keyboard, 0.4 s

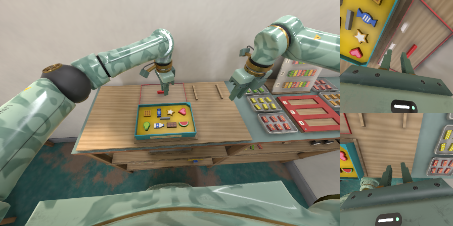R 267 340 313, 0 100 0, 95 0 32, 25. L -25 391 395, 0 100 -1, -39 1 92, 26. Base. Camera 487, 0 83 56, 100 0 0

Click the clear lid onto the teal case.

L> a13 f26 w44 e15
